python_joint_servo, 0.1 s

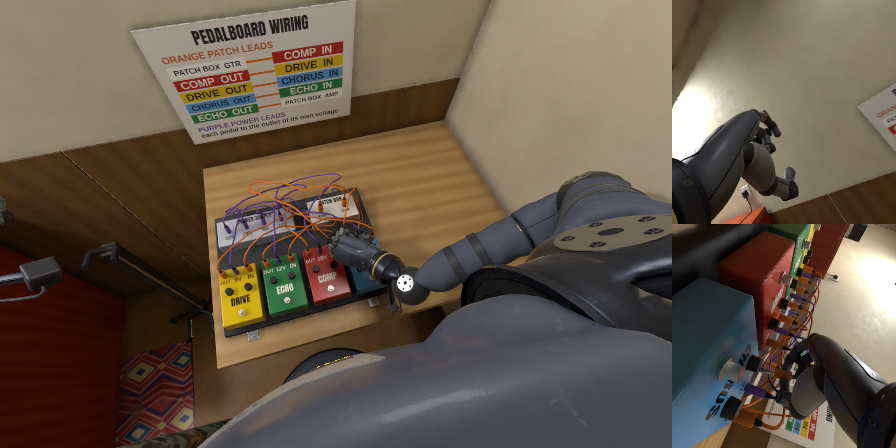R joints 30 55 -101 114 -63 -59 41, 406 -192 100, 87 -31 -39, 34 94 1, 2, tips 15 34 107, 19 56 108, 6 46 63, -10 43 55, -22 42 51. L joints -1 65 -13 139 153 49 -97, 520 286 439, 87 0 -50, -50 0 -87, 33, tips 15 -13 110, 15 -80 110, 7 -43 74, -10 -40 66, -21 -39 60. Torso joints 864. Base. Head -25 61. Camera 109 -27 738, 45 -21 -87, -42 -91 0
right.servo_j([0.523, 0.961, -1.761, 1.990, -1.097, -1.027, 0.723])
right.gripper.move(0.002)
right.move_thumb(0.015, 0.034, 0.107)
right.move_index(0.019, 0.056, 0.108)
right.move_middle(0.006, 0.046, 0.063)
right.move_ring(-0.010, 0.043, 0.055)
right.move_little(-0.022, 0.042, 0.051)
left.servo_j([-0.018, 1.138, -0.228, 2.430, 2.667, 0.856, -1.696])
left.gripper.move(0.033)
left.move_thumb(0.015, -0.013, 0.110)
left.move_index(0.015, -0.080, 0.110)
left.move_middle(0.007, -0.043, 0.074)
left.move_ring(-0.010, -0.040, 0.066)
left.move_little(-0.021, -0.039, 0.060)
torso.move(0.864)
base.move(0.000, 0.000, 0.000)
head.move(-0.437, 1.057)

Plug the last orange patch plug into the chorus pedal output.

right.servo_j([0.522, 0.958, -1.761, 1.979, -1.095, -1.024, 0.724])
right.gripper.move(0.000)
right.move_thumb(0.020, 0.054, 0.095)
right.move_index(0.022, 0.038, 0.096)
right.move_ring(-0.011, 0.043, 0.055)
left.servo_j([-0.009, 1.135, -0.234, 2.426, 2.671, 0.855, -1.701])
left.gripper.move(0.034)
left.move_index(0.015, -0.081, 0.110)
